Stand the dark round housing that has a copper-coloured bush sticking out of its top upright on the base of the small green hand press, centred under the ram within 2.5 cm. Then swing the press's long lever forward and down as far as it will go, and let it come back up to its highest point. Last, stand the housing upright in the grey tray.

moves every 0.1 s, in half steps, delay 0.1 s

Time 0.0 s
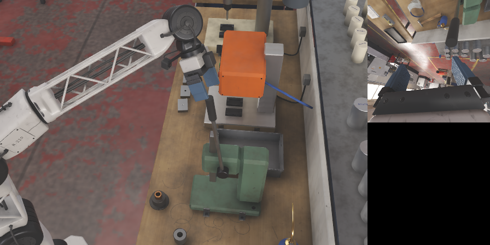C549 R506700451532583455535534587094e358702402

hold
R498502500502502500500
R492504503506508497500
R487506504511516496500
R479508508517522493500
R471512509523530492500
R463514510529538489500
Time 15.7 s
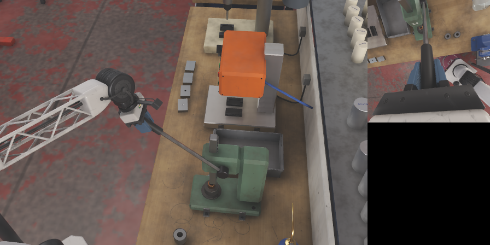C549 R456757468539592494483500401026e319713368

R442598514
R449600513
R457600511498500502500
R465596510
R471592511
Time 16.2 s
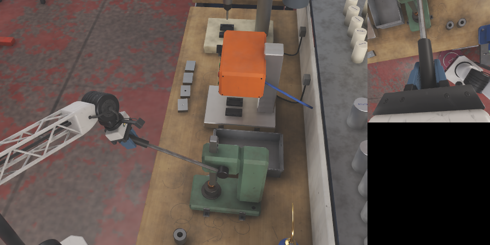C549 R441781471540591494484501401026e318717357

R479592510500500502500
R483592509
R487600506498502500500
R493604507
R499604506498500500500
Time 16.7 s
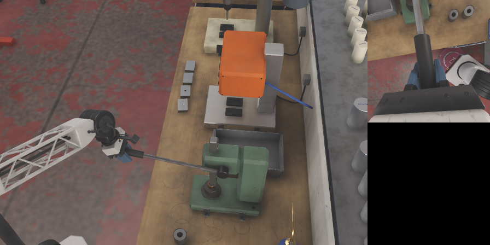C549 R434804472541591494484501401026e322718355

R505604505
R511602504498502500500
R517604503
R523602502498502500500
R528600499e543480572
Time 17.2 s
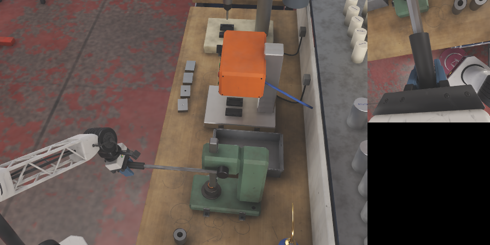C549 R434825472543590494484502401026e326718360

R535598500
R536594500498502502500
R538586499498502502500
R538574499
R536562500498502502500
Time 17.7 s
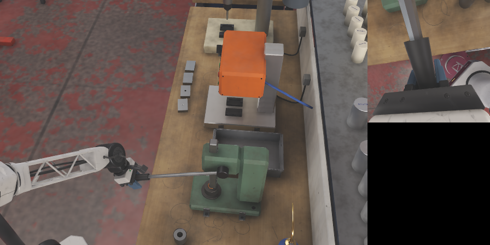C549 R439846471544590494484501401026e334715373

R535552500
R531542501
R529536501
R523524502
hold
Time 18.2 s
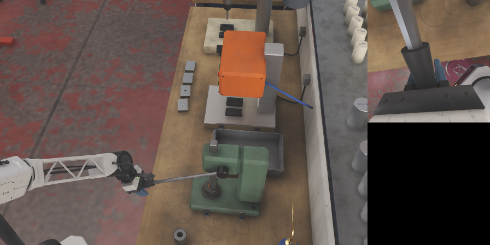C549 R444857470544589493484500401026e340715383

hold
hold
R509500505
R499480506
R485446509
R471414511
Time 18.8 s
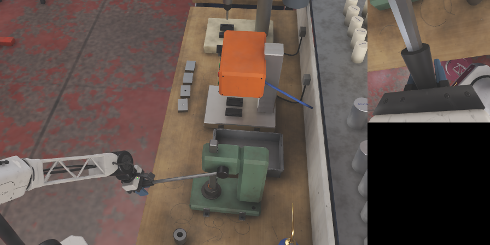C549 R443855471543590494484500401026e340715382

R469398509498502502500
R471390509
R477386510
R481384509498502498500
R489384508498502498500
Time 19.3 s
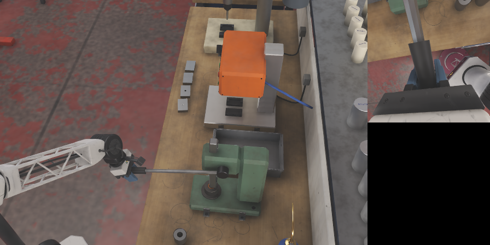C549 R435828472540591495484501401026e328716365

R497382507
R505382505
R511382504498502498500
R519382503
R527382501
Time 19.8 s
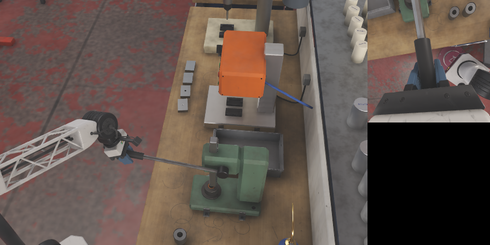C549 R436799472538592495484501401026e321717357

R533386500498502498500
R540390499498500498500
R548390498
R556394496499500496500
R562398495500502498500
